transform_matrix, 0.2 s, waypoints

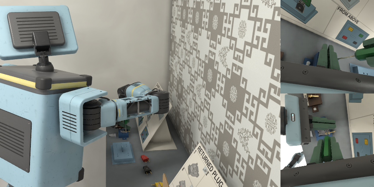R 508 -58 116, 22 18 -96, 67 -74 2, 18. L 551 -44 43, 39 -78 -49, -74 -58 34, 2. Base. Camera -632 -897 812, 79 51 -35, 55 -84 1
right matrix: 0.709 0.668 0.225 0.508 0.644 -0.744 0.178 -0.058 0.286 0.018 -0.958 0.116; gripper: 0.018
left matrix: 0.548 -0.739 0.392 0.551 -0.228 -0.583 -0.780 -0.044 0.805 0.338 -0.488 0.043; gripper: 0.002
base: 0.000 0.000 0.000

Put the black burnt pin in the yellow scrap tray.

right matrix: 0.709 0.669 0.224 0.509 0.645 -0.743 0.178 -0.057 0.286 0.018 -0.958 0.109; gripper: 0.000
left matrix: 0.550 -0.739 0.389 0.551 -0.230 -0.582 -0.780 -0.044 0.803 0.339 -0.490 0.046; gripper: 0.000
